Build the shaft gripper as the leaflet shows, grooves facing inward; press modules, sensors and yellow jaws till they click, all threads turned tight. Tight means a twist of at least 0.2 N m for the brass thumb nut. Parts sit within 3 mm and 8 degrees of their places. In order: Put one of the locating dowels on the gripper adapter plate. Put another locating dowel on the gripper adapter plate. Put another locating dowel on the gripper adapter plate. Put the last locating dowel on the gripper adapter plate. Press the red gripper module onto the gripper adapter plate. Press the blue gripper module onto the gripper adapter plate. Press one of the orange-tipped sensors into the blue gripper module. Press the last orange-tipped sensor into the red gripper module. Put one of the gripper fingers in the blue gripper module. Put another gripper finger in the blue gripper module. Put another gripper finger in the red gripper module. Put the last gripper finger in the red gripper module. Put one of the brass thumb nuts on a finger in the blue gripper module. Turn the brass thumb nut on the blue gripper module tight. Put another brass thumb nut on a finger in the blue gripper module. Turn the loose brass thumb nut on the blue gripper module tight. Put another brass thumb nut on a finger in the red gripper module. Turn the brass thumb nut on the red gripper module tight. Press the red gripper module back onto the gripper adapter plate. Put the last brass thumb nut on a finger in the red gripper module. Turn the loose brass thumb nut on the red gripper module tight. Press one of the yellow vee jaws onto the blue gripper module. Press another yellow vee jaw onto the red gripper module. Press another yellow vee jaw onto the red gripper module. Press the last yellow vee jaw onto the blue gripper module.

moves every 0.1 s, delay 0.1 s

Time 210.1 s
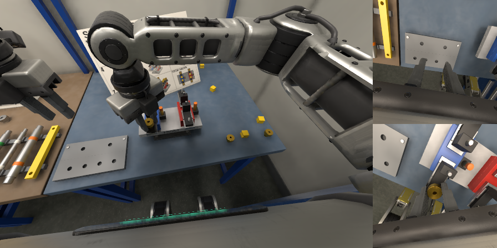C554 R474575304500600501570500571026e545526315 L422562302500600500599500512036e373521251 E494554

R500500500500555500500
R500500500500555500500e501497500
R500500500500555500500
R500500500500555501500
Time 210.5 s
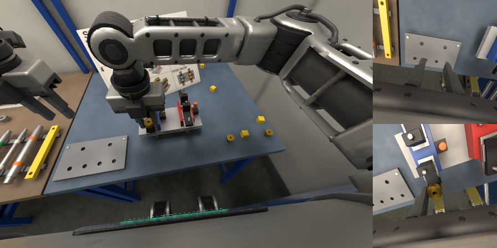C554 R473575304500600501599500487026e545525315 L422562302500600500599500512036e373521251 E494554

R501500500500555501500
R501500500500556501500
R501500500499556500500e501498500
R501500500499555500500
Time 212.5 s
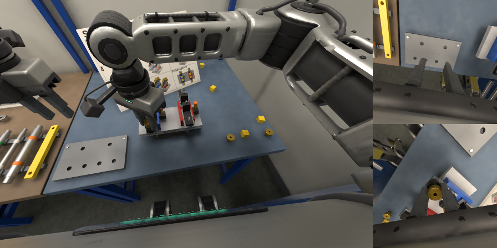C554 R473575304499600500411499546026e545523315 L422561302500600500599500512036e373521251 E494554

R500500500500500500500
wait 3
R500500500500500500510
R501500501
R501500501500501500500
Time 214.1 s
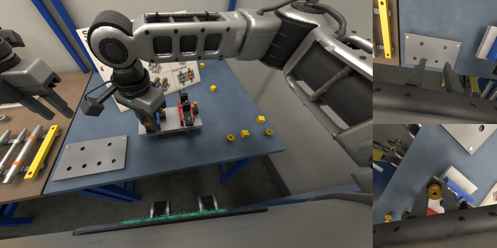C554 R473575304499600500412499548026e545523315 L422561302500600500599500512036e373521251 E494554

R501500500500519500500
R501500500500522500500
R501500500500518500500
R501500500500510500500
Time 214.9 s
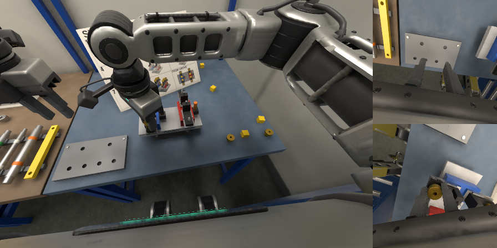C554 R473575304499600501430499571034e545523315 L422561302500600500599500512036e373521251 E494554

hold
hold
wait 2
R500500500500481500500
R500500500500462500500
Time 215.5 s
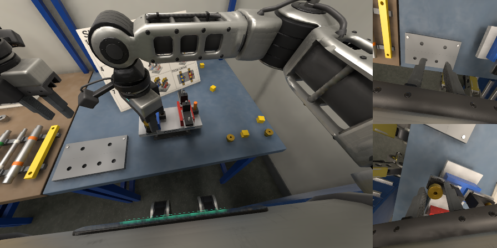C554 R474575304499600501428499569036e545523315 L422561302500600500599500512036e373521251 E494554

R500500500500455500500
R500500500500457499500e500500500
R500500500500467499500
R500500500500479500464
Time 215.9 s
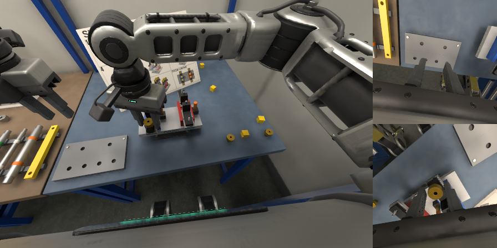C554 R474575304500600500401500513036e545524315 L422561302500600500599500512036e373521251 E494554

R500500500500489500500
hold
R500500499
hold
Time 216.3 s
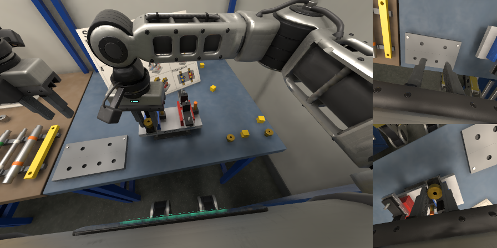C554 R473575304500600500400500499026e545524315 L422561302500600500599500512036e373521250 E494554

hold
R500500499500507500500
R501500499500514500500
R500500500500511500500
R500500500500505500500
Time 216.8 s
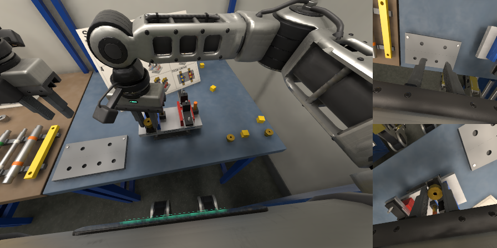C554 R473575304500600500401500510027e545524315 L422561302500600500599500512036e373521251 E494554

hold
hold
R501500500500508500500
R501500500500514500500
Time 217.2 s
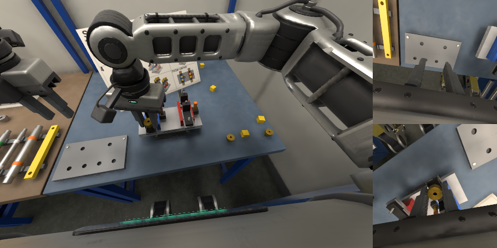C554 R473575304500600500401500516027e545524315 L422561302500600500599500512036e373521251 E494554

R501500501500511500500
hold
hold
R501500501500508500500
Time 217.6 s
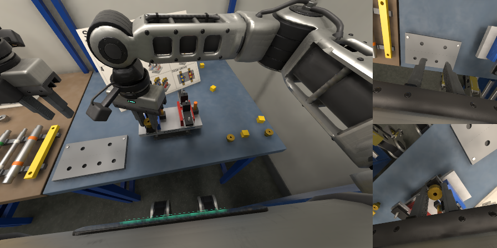C554 R473575304499600500403499525026e545524315 L422561302500600500599500512036e373521251 E494554

R501500501500514500500e501497500
R501500500500511500500
hold
hold
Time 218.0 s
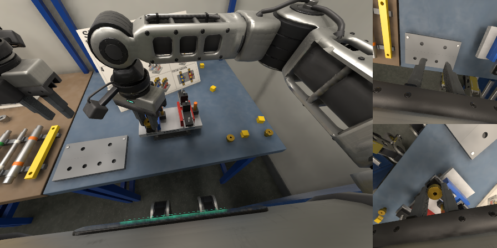C554 R473575304499600500407499537026e545523315 L422562302500600500599500512036e373521250 E494554

hold
R501500500500508500500
R501500500500514500500
R501500500500511500500
hold
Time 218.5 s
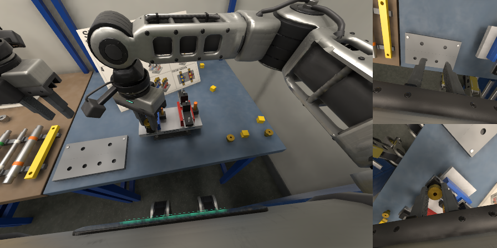C554 R473575304499600500411499545026e545523315 L422562302500600500599500512036e373521251 E494554

R501500501500503500500
R501500500500502500500
hold
R501500500500502500500
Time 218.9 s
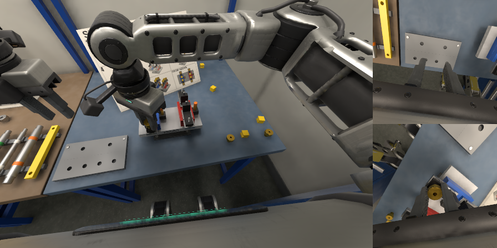C554 R473575304499600500413499549026e545523315 L422562302500600500599500512036e373521251 E494554

R501500500500508500500
R501500500500514500500
R501500500500511500500
hold
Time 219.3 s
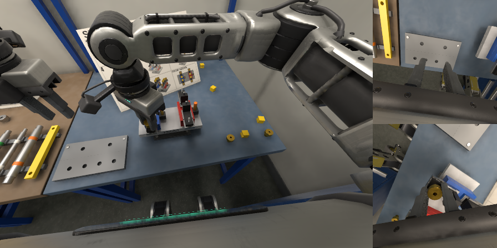C554 R473575304499600501419499558027e545523315 L422562302500600500599500512036e373521250 E494554

hold
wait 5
R501500500500501500510
hold
hold
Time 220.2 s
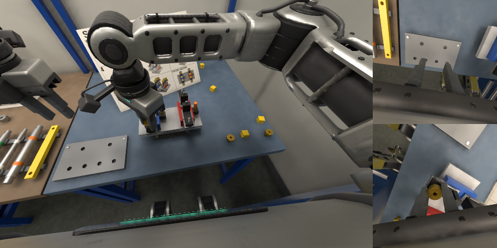C554 R473575304499600501420499560031e545523315 L422562302500600500599500512036e373521251 E494554

hold
hold
hold
R500488500
R502476500
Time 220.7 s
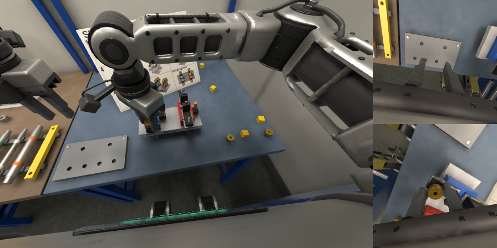C554 R473573304499600500420499560036e545523314 L422562302500600500599500512036e373521250 E494554

R513475501500503500500
R526482501500506500500
R540491502500508500500e539494501
R549498502499510499514e550498499
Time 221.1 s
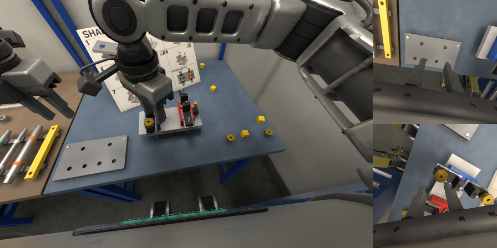C554 R481565305499600501424499565036e550519315 L422562302500600500599500512036e373521250 E494554

R553503502499511499500e552501495
R554507502499511499500
R554509502500511499500
R553511502500511500500
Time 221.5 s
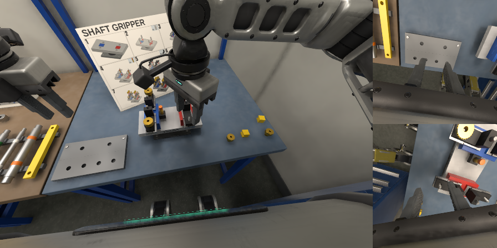C554 R507567306500600501437499577050e578519311 L422561302500600500599500512036e373521251 E494554

R552514502499511500500
R550518502499511499500
R547524502500510499500
R543530502500509499500
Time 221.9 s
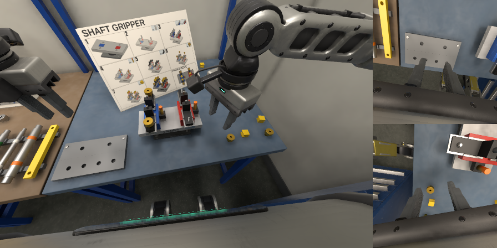C554 R528575306500600500450500587050e600525300 L422561302500600500599500512036e373521251 E494554

R534535501500507499500
R524537501500505499500
R513533501500503500500e509509489
R506525501e505507494
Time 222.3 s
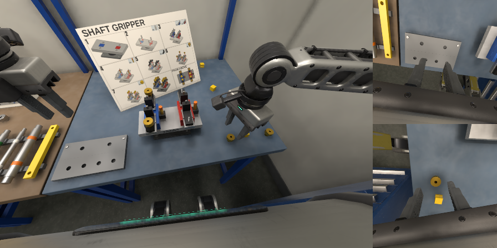C554 R539588307500600500457500590050e609531292 L422561302500600500599500512036e373521251 E494554

R502514500e501504498
Re499502500
hold
hold
hold
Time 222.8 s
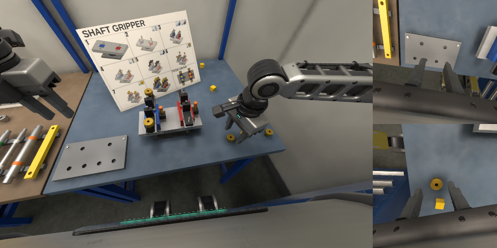C554 R540594307500600500457500590050e610533291 L422561302500600500599500512036e373521251 E494554

hold
R500510502
R500520503
R500521502
R500516501500501500500
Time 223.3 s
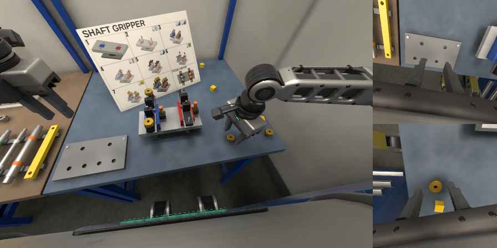C554 R540598307500600500457500590050e609535291 L422561302500600500599500512036e373521251 E494554

R500509500
R500503500500500500500
hold
R500500500500500500460
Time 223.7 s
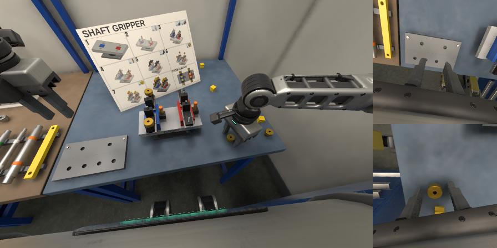C554 R540602308500600500458500591050e609537291 L422561302500600500599500512036e373521251 E494554

R500500500500500500460
R500500500500500500460
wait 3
R500500500500500500464
hold
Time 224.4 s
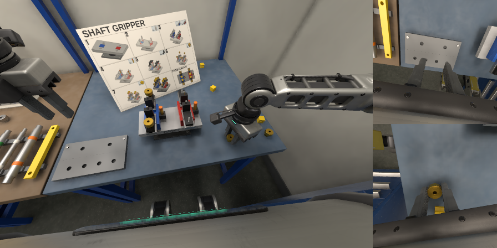C554 R540602308500600500458500591026e609537291 L422561302500600500599500512036e373521251 E494554

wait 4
R498486501500494500500
R496473503500486500500
R491468507500472500500
R487470510500459500500
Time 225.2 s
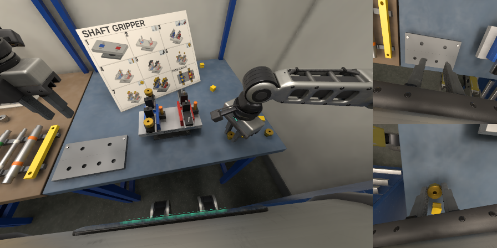C554 R539595309500600500445500583026e608533293 L422561302500600500599500512036e373521251 E494554

R486474512500453500500e486486514
R485478512500451500500e485487514
R485481511500449500500e485491513
R485483512500449500500e485491513
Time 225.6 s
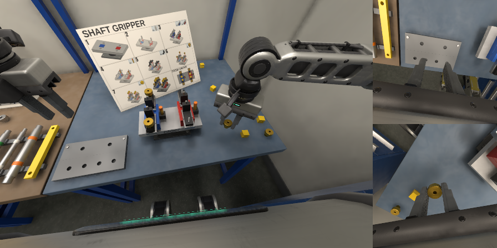C554 R533585313500600500407500537026e603529297 L422561302500600500599500512036e373521251 E494554

R485484512500450500500
R485485512500450500500
R485486512500449500500
R485487512500449500500
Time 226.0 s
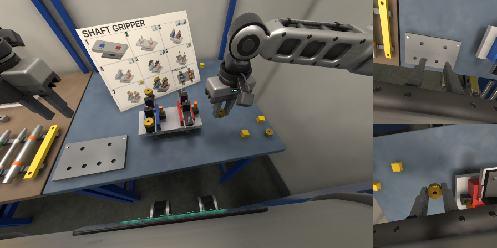C554 R526577319500600500411500455026e595525303 L422561302500600500599500512036e373521251 E494554

R485488512500450500500
R485488512501450500500e486493508
R485488511501449500500e484492508
R485489511500449500500e483495508
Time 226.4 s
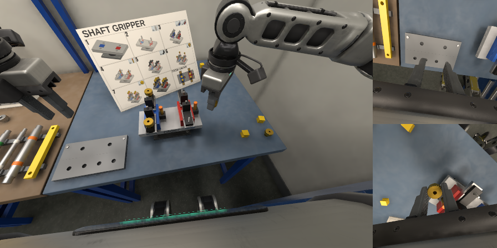C554 R520573323500600500457500410026e590524306 L422561302500600500599500512036e373521251 E494554

R485490512500449500500e485497507
R485490512500449500500e483496507
R485489512500449500500e484495506
R485490512500450500500
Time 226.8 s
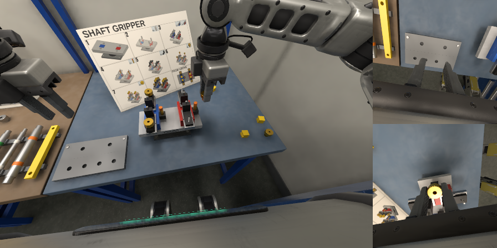C554 R514568328500600500531500405026e583522310 L422561302500600500599500512036e373521251 E494554

R485491511500450500500
R485492511501449500500
R485493512501449500500
R485494512500449500500e483497504
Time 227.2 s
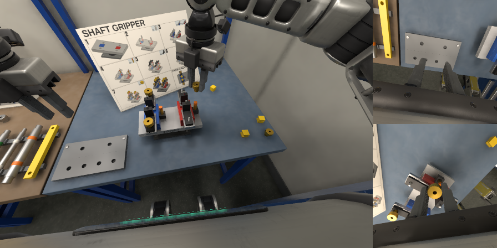C554 R506564334501600500592500460026e573521313 L422561302500600500599500512036e373521251 E494554

R485496512500449500500e482497504
R485498511500450500500e483498503
R486502511500452500500e483502503
R487506510500457500500e486503502
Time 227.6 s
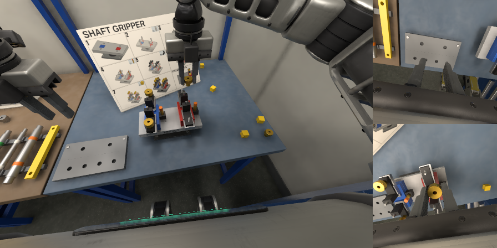C554 R500563339501600500594499533026e565521314 L422561302500600500599500512036e373521251 E494554

R491512507500467501500e490504502
R494517505501478501500
R497512503501489500500
hold
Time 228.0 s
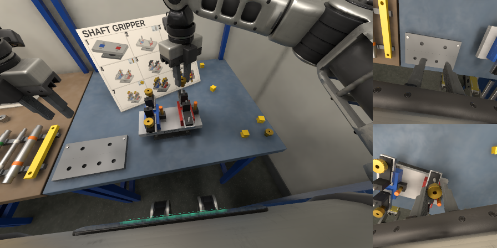C554 R496567342500600500573500568026e563522315 L422561302500600500599500512036e373521251 E494554

R500499500500500500500
hold
hold
R500500500
hold
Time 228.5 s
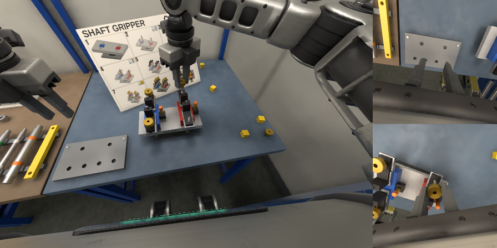C554 R496568342500600501571499570026e562523315 L422561302500600500599500512036e373521251 E494554

R500501500500500501500
R500503501
R500505501
R500505500
R500505499
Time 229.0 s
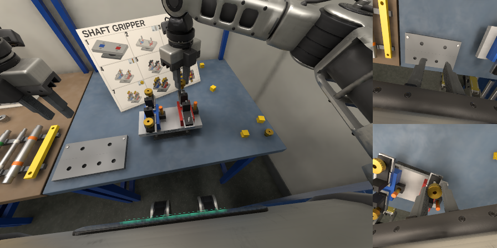C554 R496570342499600501571500570026e563524315 L422561302500600500599500512036e373521251 E494554

R500505500
R500505500
R500505500
R500505500
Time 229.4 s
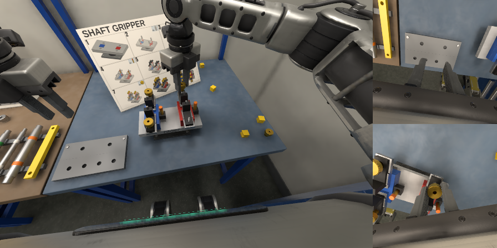C554 R496572342499600501571500570026e563525315 L422561302500600500599500512036e373521251 E494554

R500505500
R500505500
R500506499
R500508499
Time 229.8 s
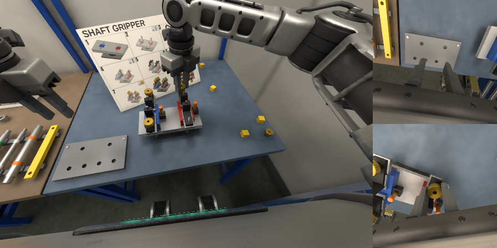C554 R496573342499600501571500570026e563526315 L422561302500600500599500512036e373521251 E494554

R500500500
hold
hold
hold
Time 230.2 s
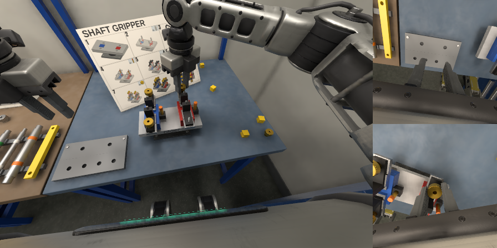C554 R496573342499600501571500570026e563526315 L422561302500600500599500512036e373521251 E494554

hold
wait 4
R500501499500524500500
R500501499499548500500
R500501499499557501500
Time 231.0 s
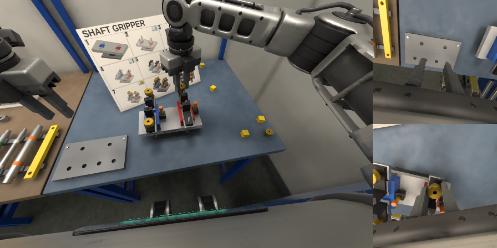C554 R496573342499600501586500551026e563526315 L422561302500600500599500512036e373521251 E494554

R500501500499558501500e501500501
R500501500499559501500
R500501500499559501500
R500501500499559501500e502500500
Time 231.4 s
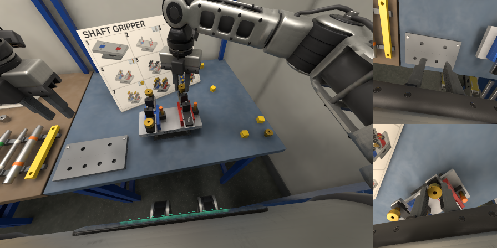C554 R496574342499600501595501468026e563527315 L422562302500600500599500512036e373521251 E494554

R500501500499559501500
R500501500499558501500
R501501499499558501500
R501501499499559500500e502500500
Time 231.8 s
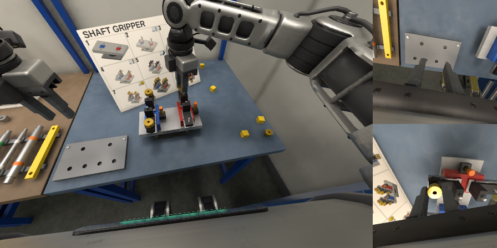C554 R496574342499600501527501404026e563528315 L422562302500600500599500512036e373521250 E494554

R501501499499559500500
R501501499499559500500
R501501499499559500500e500500501
R501501499499558500500
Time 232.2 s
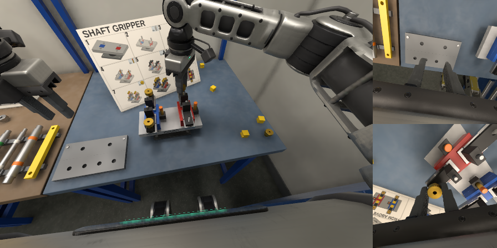C554 R496573342499600501443501418026e563527315 L422561302500600500599500512036e373521251 E494554

R501501499499558501500
R500501499499559501500
R500501499498559501500e501500500
R500501499498559501500
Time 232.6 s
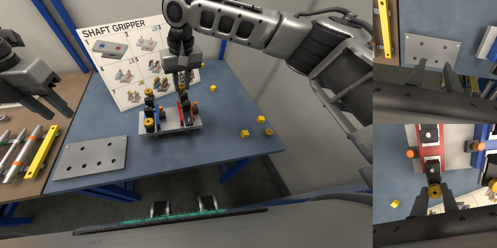C554 R496573342499600501400499490026e563527315 L422561302500600500599500512036e373521251 E494554

R500501499499559501500
R500501499499558501500
R500501499499558501500e501500500
R500501499499559501500
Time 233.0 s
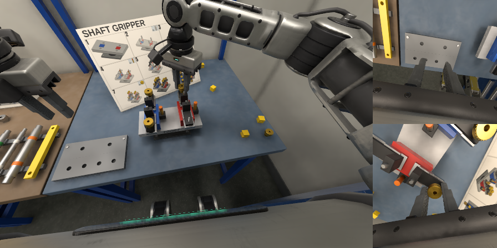C554 R496573342499600501428499570026e563527315 L422561302500600500599500512036e373521251 E494554

R500501499499556501500
R500501499500541501500
R500501499500524500510
R500501499500511500509
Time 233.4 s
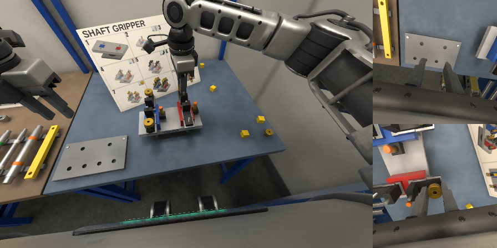C554 R496574342499600501479499598026e563528315 L422561302500600500599500512036e373521250 E494554

hold
hold
hold
hold
R500500500500476500500
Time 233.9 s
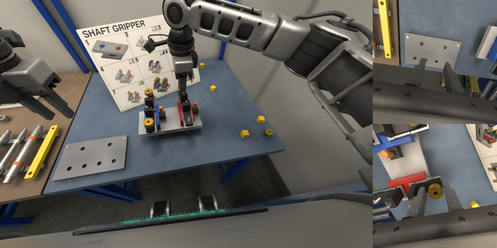C554 R496574342499600501485499599035e563529315 L422561302500600500599500512036e373521251 E494554

R500500500500452500500e501496500
R500500500501442500500
R500499501501441500500
R500500500500441499500
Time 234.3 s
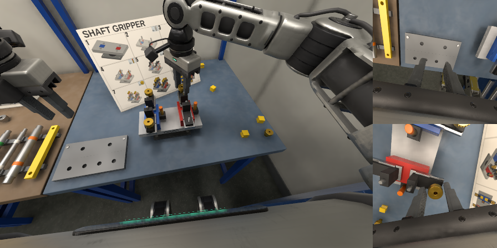C554 R496574342499600501427498568035e563528315 L422561302500600500599500512036e373521251 E494554

R500500500501441499500
R500500500501441500500e502497500
R500500500500441500500
R500500500500441499500
